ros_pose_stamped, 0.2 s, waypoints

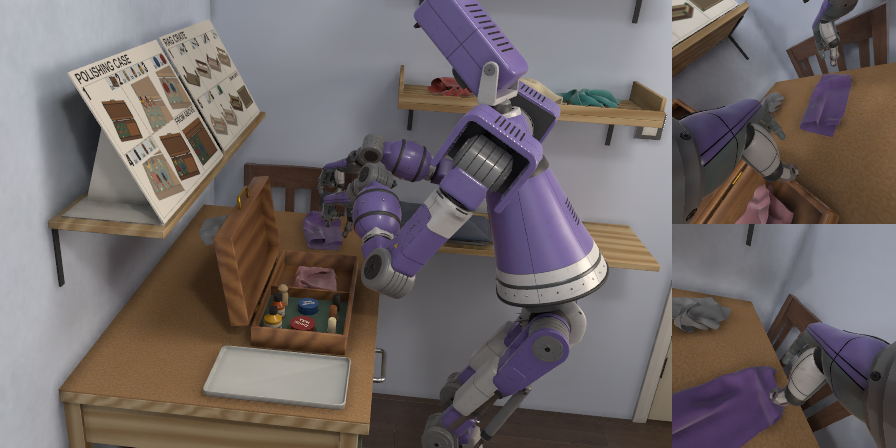R 592 -301 101, 19 12 -97, 91 -39 13, 29, tips 15 17 124, 15 77 125, 6 43 74, -10 40 66. L 455 -49 113, 13 -5 -99, -94 32 -14, 29, tips 15 -16 124, 15 -77 126, 6 -44 74, -10 -40 66. Base. Camera -147 1474 826, 34 -85 -39, -92 -39 5
right_pose: {position: {x: 0.5918, y: -0.3013, z: 0.1011}, orientation: {x: 0.827, y: 0.551, z: 0.114, w: 0.004}}
right_gripper: {position: 0.0285}
right_thumb: {thumb_x: 0.0150, thumb_y: 0.0167, thumb_z: 0.1242}
right_index: {index_x: 0.0148, index_y: 0.0769, index_z: 0.1255}
right_middle: {middle_x: 0.0061, middle_y: 0.0435, middle_z: 0.0744}
right_ring: {ring_x: -0.0098, ring_y: 0.0401, ring_z: 0.0661}
left_pose: {position: {x: 0.4555, y: -0.0487, z: 0.1130}, orientation: {x: -0.582, y: 0.810, z: -0.058, w: 0.037}}
left_gripper: {position: 0.0291}
left_thumb: {thumb_x: 0.0147, thumb_y: -0.0163, thumb_z: 0.1244}
left_index: {index_x: 0.0153, index_y: -0.0772, index_z: 0.1257}
left_middle: {middle_x: 0.0064, middle_y: -0.0437, middle_z: 0.0743}
left_ring: {ring_x: -0.0100, ring_y: -0.0399, ring_z: 0.0660}
base: {forward: 0.0000, left: 0.0000, turn_left: 0.000}

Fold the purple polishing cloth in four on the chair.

right_pose: {position: {x: 0.5883, y: -0.3018, z: 0.1211}, orientation: {x: 0.765, y: 0.622, z: 0.164, w: -0.031}}
right_gripper: {position: 0.0284}
right_thumb: {thumb_x: 0.0151, thumb_y: 0.0170, thumb_z: 0.1242}
right_index: {index_x: 0.0156, index_y: 0.0763, index_z: 0.1254}
right_middle: {middle_x: 0.0061, middle_y: 0.0435, middle_z: 0.0745}
right_ring: {ring_x: -0.0098, ring_y: 0.0400, ring_z: 0.0661}
left_pose: {position: {x: 0.4652, y: -0.0707, z: 0.1049}, orientation: {x: -0.651, y: 0.757, z: -0.047, w: 0.037}}
left_gripper: {position: 0.0293}
left_thumb: {thumb_x: 0.0148, thumb_y: -0.0168, thumb_z: 0.1244}
left_index: {index_x: 0.0153, index_y: -0.0769, index_z: 0.1257}
left_middle: {middle_x: 0.0063, middle_y: -0.0437, middle_z: 0.0736}
left_ring: {ring_x: -0.0101, ring_y: -0.0415, ring_z: 0.0650}
base: {forward: 0.0000, left: -0.0005, turn_left: -0.001}
